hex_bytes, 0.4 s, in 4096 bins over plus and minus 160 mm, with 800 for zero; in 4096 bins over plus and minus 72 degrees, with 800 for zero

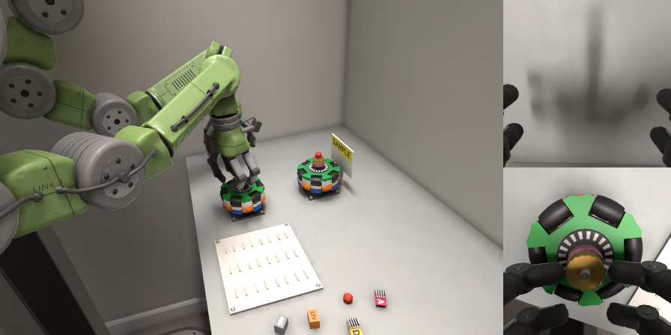R -83 426 648, 0 100 0, 63 0 -78, 31, tips 19 -23 131, 18 23 131, -18 23 130, -18 -23 130. L -110 438 880, 0 100 0, -97 0 -24, 113, tips 18 65 147, 18 -65 147, -18 -65 147, -18 65 146. Base. Camera 513, -5 51 86, 99 10 0

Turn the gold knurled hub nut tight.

81686D8027F78044DDC1680080080080080080080080080080080080080080080080080080018F800800800800800800800800800800800800800800800
